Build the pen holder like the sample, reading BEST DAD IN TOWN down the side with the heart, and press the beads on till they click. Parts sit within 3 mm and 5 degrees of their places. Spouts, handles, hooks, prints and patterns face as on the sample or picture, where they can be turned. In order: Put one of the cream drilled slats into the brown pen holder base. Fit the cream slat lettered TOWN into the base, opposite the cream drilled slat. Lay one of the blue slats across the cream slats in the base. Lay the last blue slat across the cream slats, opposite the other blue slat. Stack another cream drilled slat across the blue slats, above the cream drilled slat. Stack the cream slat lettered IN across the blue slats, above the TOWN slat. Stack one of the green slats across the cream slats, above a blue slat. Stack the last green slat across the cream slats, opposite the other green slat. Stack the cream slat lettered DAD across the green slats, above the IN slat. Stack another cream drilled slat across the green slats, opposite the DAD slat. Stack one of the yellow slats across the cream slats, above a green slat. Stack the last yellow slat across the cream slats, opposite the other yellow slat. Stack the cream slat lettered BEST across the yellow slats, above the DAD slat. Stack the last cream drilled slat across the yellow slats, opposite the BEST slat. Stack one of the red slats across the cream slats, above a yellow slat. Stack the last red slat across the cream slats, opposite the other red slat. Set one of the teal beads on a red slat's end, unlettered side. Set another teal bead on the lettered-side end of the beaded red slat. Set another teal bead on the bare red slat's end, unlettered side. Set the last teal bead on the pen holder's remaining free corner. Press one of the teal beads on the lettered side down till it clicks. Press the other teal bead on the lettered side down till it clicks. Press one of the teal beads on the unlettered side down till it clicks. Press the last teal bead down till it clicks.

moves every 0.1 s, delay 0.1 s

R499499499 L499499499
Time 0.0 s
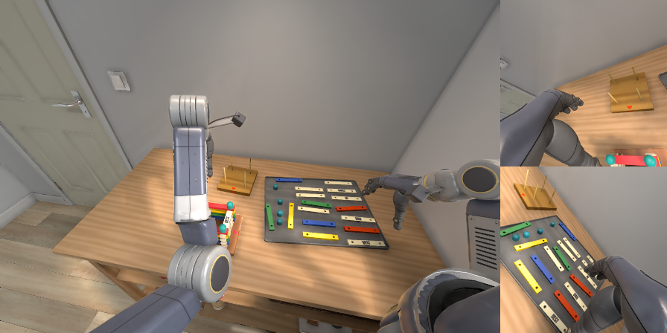C540 R589607332500600500477500597096t515488623i521606624m504606625r487607622l472604602e604612257 L468592367500600500523500403096t515512623i521394624m504394625r487393622l472396602e476596288

B502504501
B508515503
B516530506
B522541509
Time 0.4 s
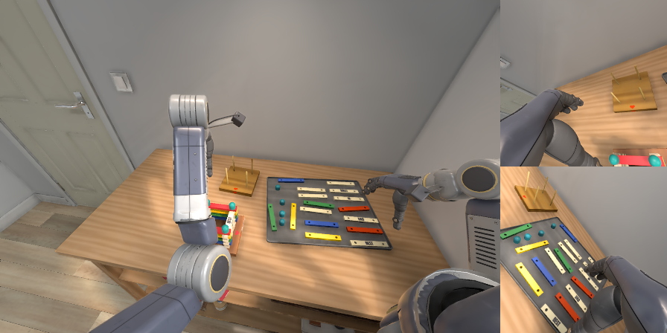C539 R588607333499600500477500597096t515488623i521606624m504606625r487607622l472604602e601612258 L467591368499600500523500403096t515512623i521394624m504394625r487393622l472396602e473596289

L492502500 B524547511
B524546511
B521540509
B515528506
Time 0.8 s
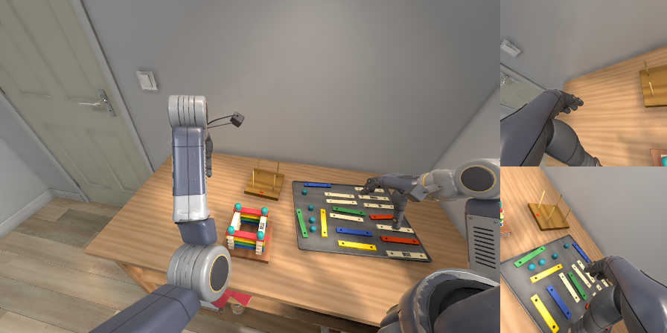C540 R590606332500600500477500597096t515488623i521606624m504606625r487607622l472604602e606612256 L468592367501600500523500403096t515512623i521394624m504394625r487393622l472396602e478596288

B507514503
hold
hold
hold
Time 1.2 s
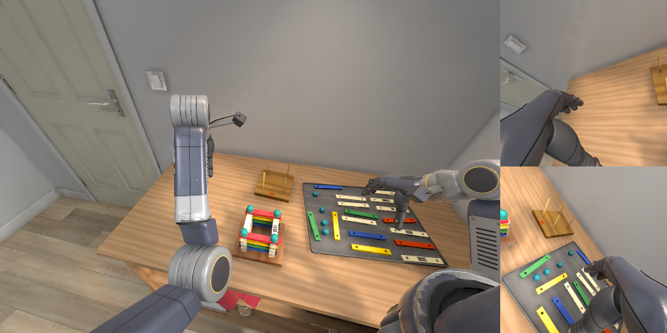C540 R590606332500600500477500597096t515488623i521606624m504606625r487607622l472604602e604612257 L468592367500600500523500403096t515512623i521394624m504394625r487393622l472396602e476596288

hold
hold
hold
R500499498
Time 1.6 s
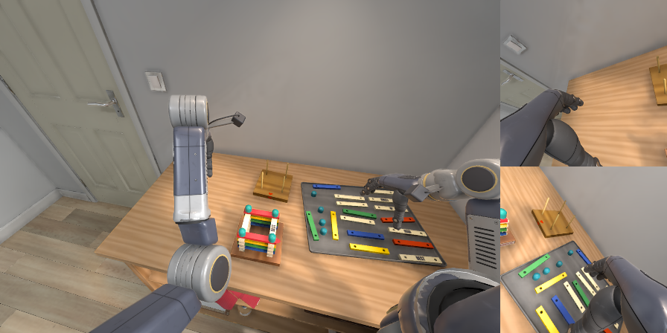C540 R589606332500600500477500597096t515488623i521606624m504606625r487607622l472604602e604612257 L468592367500600500523500403096t515512623i521394624m504394625r487393622l472396602e476596288

hold
hold
hold
hold
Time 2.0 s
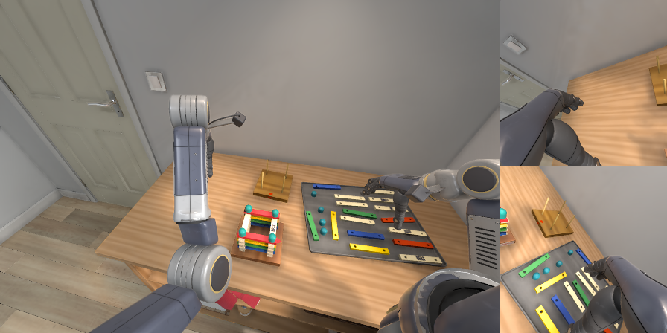C540 R589607332500600500477500597096t515488623i521606624m504606625r487607622l472604602e604612257 L468592367500600500523500403096t515512623i521394624m504394625r487393622l472396602e476596288

Ri501500500r500487501l500497502
Ri502500500m501500500r500460494l502476507
Ri502500500m502500500r502440468l506444494
Rm502500500r503451451l507440465
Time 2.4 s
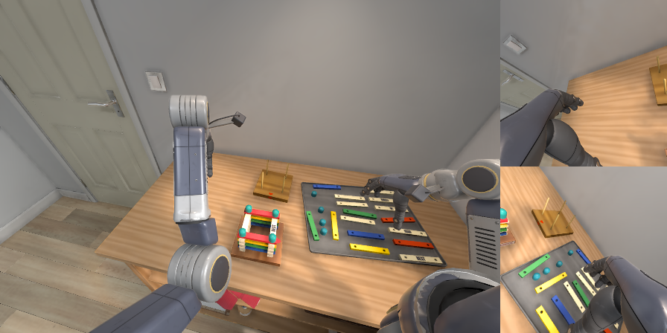C540 R589607332500600500477500597096t515488623i523605624m505606625r487562612l474574609e604612257 L468592367500600500523500403096t515512623i521394624m504394625r487393622l472396602e476596288

Rr503478455l504464454
Rl501493468
Rr500500492l500501487
Rt500501501i500497501m500498500r500500497l501501495
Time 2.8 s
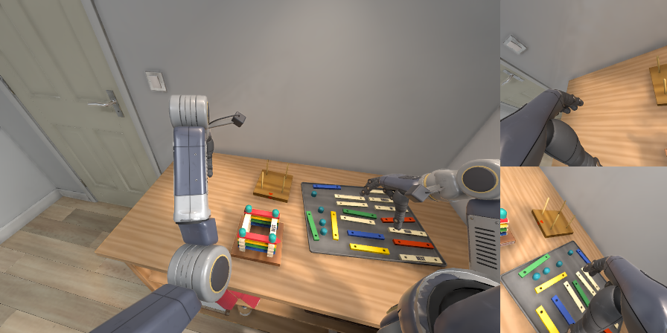C540 R589606332500600500477500597096t515488623i523606624m506606625r490540568l478539563e604612257 L468592367500600500523500403096t515512623i521394624m504394625r487393622l472396602e476596288

R500501501t500510501i500487501m500490500 L499500498
R500503503500501500500t500512501i500486501m500488500 L498500496
R501505505500502500500t500515501i501489500m500488500l500500499 L496501493
R501506507t500513500i501490500m500488500 L494502491500501500500
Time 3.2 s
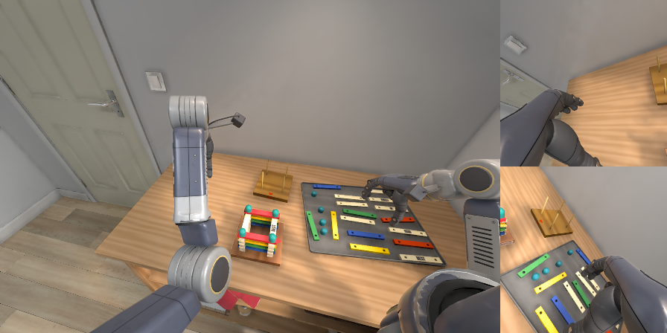C540 R590608334500600500478500598077t515501624i523591626m506594625r490540566l479539560e603613257 L467592366500600500523500403096t515512623i521394624m504394625r487393622l472396602e476597288

R502509510500502499500t500513500i500489500m500488500 L492503488
R503513513500504499500t500513500i500489500m500488500 L490504486500501500500
R503515516501504500500t500512500i500489500m500488500 L489505483500501500500
R504516517501504500500t500510500i500488500m500488500 L488505481500502500500
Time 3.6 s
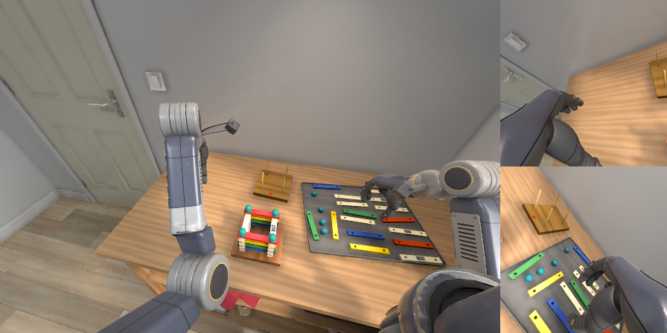C540 R591614340500600500483500599046t515517624i524577626m506579625r490540566l479539560e602615259 L463594361500600500521500402096t515512623i521394624m504394625r487393622l472396602e475601286

R504516517500504500500t500509500i500492500m500488500 L487505480
R504516517500504500500t500507500i500494500m500495500 L486506479500501500500
R505517517501504500500t500503500i500496500m500496500 L486507478500502500500
R505517518501505499500 L485507476
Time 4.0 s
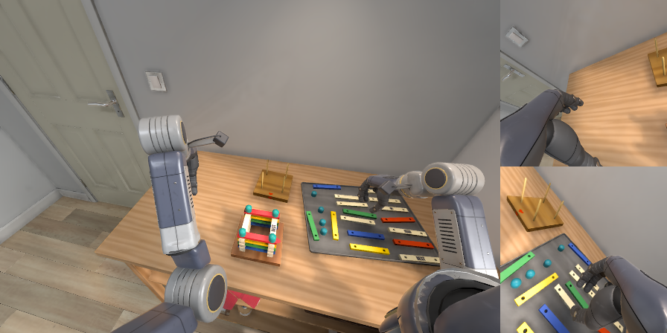C540 R594621348500600500489500599028t515526624i524567626m506568625r490540566l479539560e599617261 L458597352500600500519500402096t515512623i521394624m504394625r487393622l472396602e473607282

R505517518500505499500t501509497i499494498m500493498r500500498l500500499 L485507476499502500500
R504516518500504500500t500502500i500500499m500499500r499500500l501500500e498500506 L485507476
R504516518501504500500i500501500l500500501e498500506 L484508476500502500500
R504516518501505500500r500500501l500500501e497501507 L484507476500502500500
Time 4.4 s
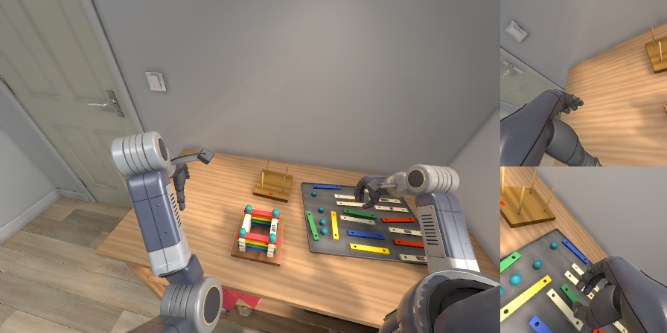C540 R596629356500600499495501600022t515529624i524565625m506565625r490540566l479539560e598617264 L451601342500600500516500401096t515512623i521394624m504394625r487393622l472396602e470613278

R505517517501505500500 L485507477
R504517517501504499500 L486507478500501500500
R504516517500504499500 L487507478500502500500
R504515517500504500500 L487506480
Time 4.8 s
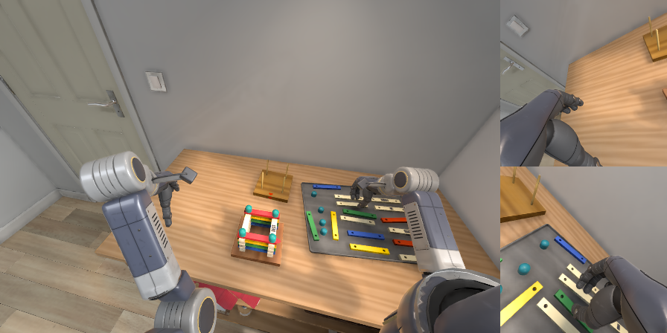C540 R598637365500600499502501600024t515528624i524566625m506566625r490540566l479539560e597618268 L445604333500600500514501401096t515512623i521394624m504394625r487393622l472396602e468618275

R504515517501504500500 L488505482499501500500
R504515516501504500500 L489505484499501500500e499504496
R503512513500504500500 L491504486500501500500e504502497
R503508510 L493503488500501500500e507500497
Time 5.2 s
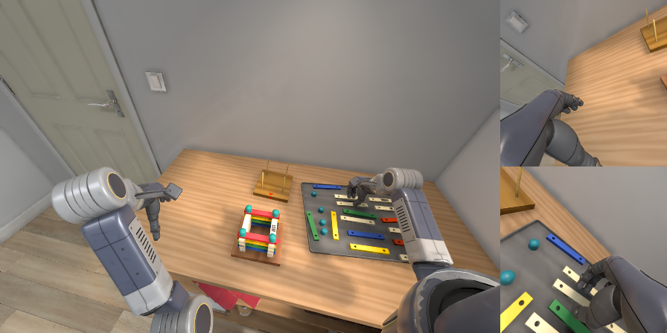C540 R600644372500600499508501600024t515528624i524566625m506566625r490540566l479539560e596617273 L441606326500600500512500401096t515512623i521394624m504394625r487393622l472396602e467620272

R502506507501502499500 L495502491500501500500e506499498
R501505505 L496501494e504499499
R500503503 L497501496e502499500
hold
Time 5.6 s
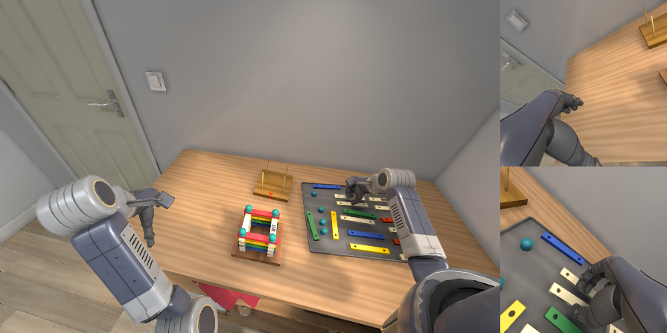C540 R601646375500600500510500600024t515528624i524566625m506566625r490540566l479539560e595617274 L439607324500600500511500401096t515512623i521394624m504394625r487393622l472396602e469620272

R500499499500501500500
hold
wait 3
R499498499
R499498498 L499499498
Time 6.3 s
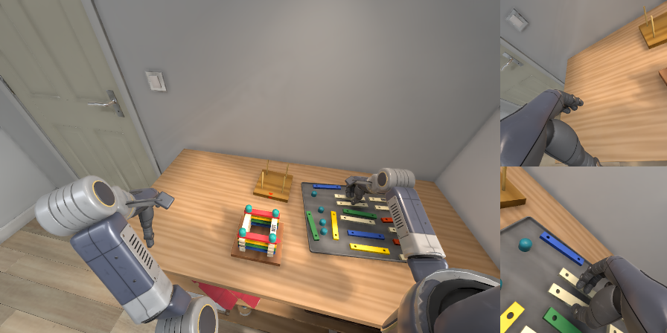C540 R601646375500600500511500599024t515528624i524566625m506566625r490540566l479539560e595617274 L439607324500600500511500401096t515512623i521394624m504394625r487393622l472396602e469620272

R499498498
L499499498
hold
hold
R499505499500499500500
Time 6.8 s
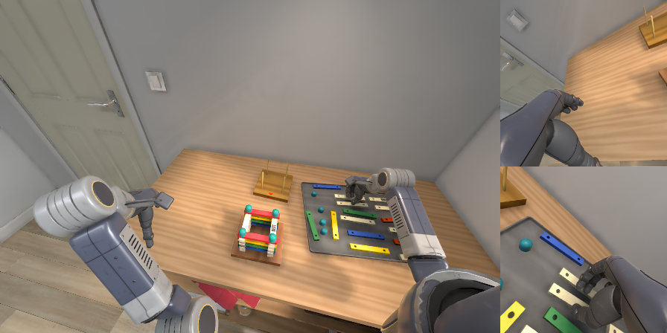C540 R601646375500600500511500599024t515528624i524566625m506566625r490540566l479539560e595617274 L439607323500600500511500401096t515512623i521394624m504394625r487393622l472396602e469620272

R499512499
R499514499
R499512499
R499506498
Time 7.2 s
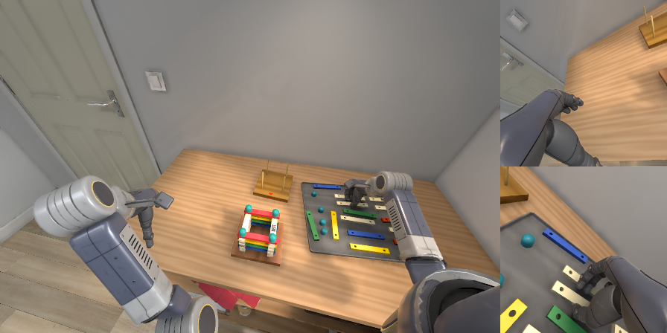C540 R601651375500600500510500600024t515528624i524566625m506566625r490540566l479539560e594619273 L439607323500600500511500401096t515512623i521394624m504394625r487393622l472396602e469620272

hold
hold
hold
R500500499
R500501499
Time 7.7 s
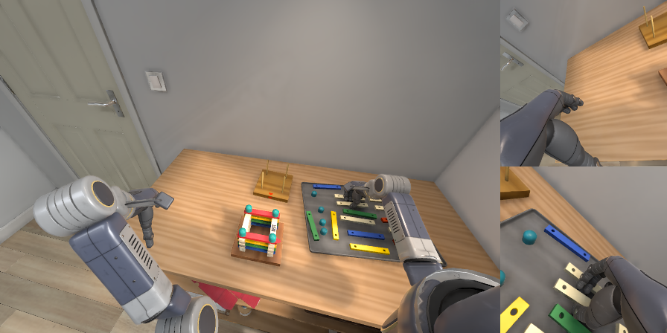C540 R601652374500600500510500600024t515528624i524566625m506566625r490540566l479539560e593619273 L439607323500600500511500401096t515512623i521394624m504394625r487393622l472396602e469620272

R499501499
R499502499
R499502499
R499502499
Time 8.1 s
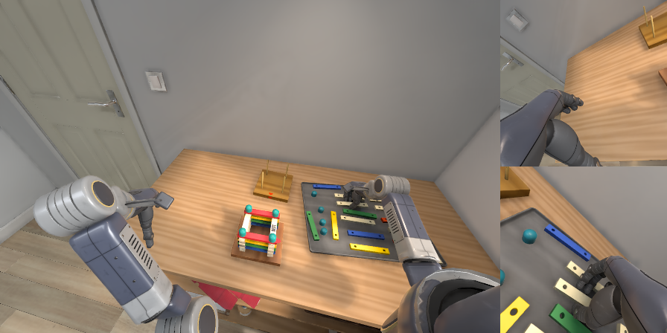C540 R601653375500600500510500600024t515528624i524566625m506566625r490540566l479539560e593619273 L439607323500600500511500401096t515512623i521394624m504394625r487393622l472396602e469620272

R499502499m501501500
R500503499 L499500499
R500499499
R499499499
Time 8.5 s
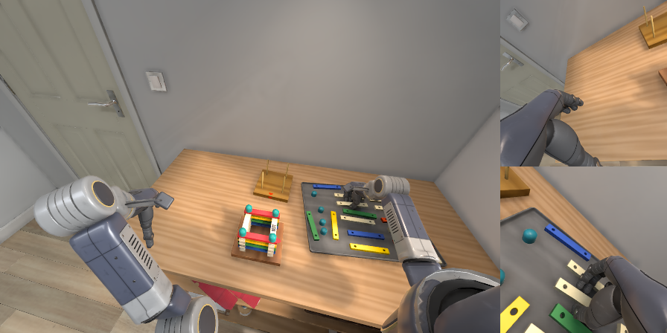C540 R602653375500600500510500600024t515528624i524566625m507567625r490540566l479539560e593619274 L439607323500600500511500401096t515512623i521394624m504394625r487393622l472396602e469620272

hold
Rm499500500
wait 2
R500500500501500500500t500499500 L500499499
Rt500504500i500496500m500496500
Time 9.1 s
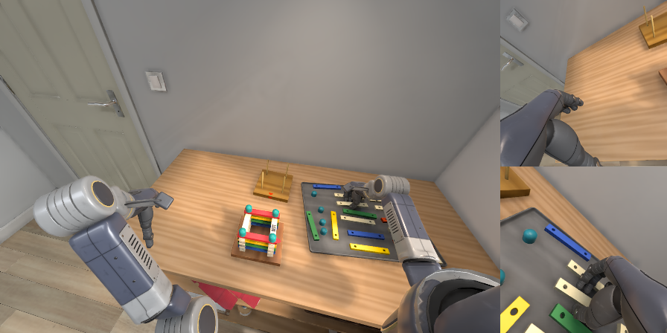C540 R601653375500600500510500600024t515527624i524566625m506567625r490540566l479539560e593619273 L439607323500600500511500401096t515512623i521394624m504394625r487393622l472396602e469620272

R500501499t500506500m500495500
Ri500495500m500495500
Rt500506500i500495500m500495500
Rt500505499i500499500m500499500
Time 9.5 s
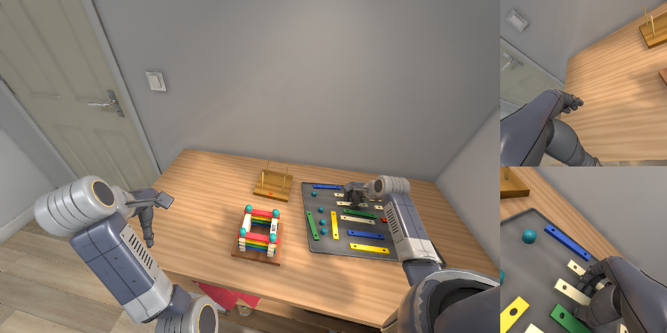C540 R601653375500600500510500600017t515530625i524561625m506562625r490540566l479539560e593619273 L439607323500600500511500401096t515512623i521394624m504394625r487393622l472396602e469620272

Rt501513496i499497498m500496498r500500498l500500498
Rt502520493i499493497m500493496r500500497l501500497
Rt502521493i499491497m500491496r500500497
Ri499490497r500500497l501501497
